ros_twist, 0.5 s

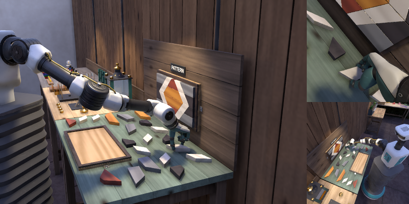R 344 -725 24, 3 -1 -100, 91 -41 3, 28, tips 15 16 124, 15 74 125, 6 43 72, -10 40 64, -21 39 58. Base. Camera -958 -1132 622, 89 36 -27, 38 -93 -1

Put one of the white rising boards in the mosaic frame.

twist: {linear: {x: 0.002, y: 0.010, z: 0.072}, angular: {x: 0.00, y: 0.00, z: -0.01}}
gripper: {position: 0.013}
thumb: {thumb_x: 0.001, thumb_y: 0.006, thumb_z: -0.003}
index: {index_x: 0.000, index_y: -0.007, index_z: -0.001}
middle: {middle_x: 0.000, middle_y: 0.000, middle_z: -0.009}
ring: {ring_x: 0.000, ring_y: 0.000, ring_z: -0.009}
little: {little_x: 0.000, little_y: 0.001, little_z: -0.007}
cmd_vel: {linear: {x: 0.000, y: 0.000}, angular: {z: 0.000}}
